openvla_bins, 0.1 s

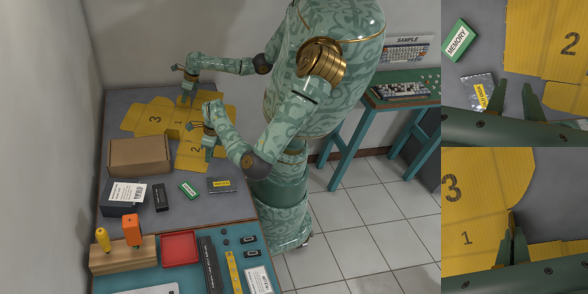R -173 -222 1511, -31 71 63, 13 -63 77, 3. L -43 38 1245, -10 78 62, 26 -58 77, 26. Base. Camera 990, 6 -69 -72

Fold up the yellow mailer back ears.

128 128 128 128 128 128 7 134 125 135 127 123 124 47 128 128 128
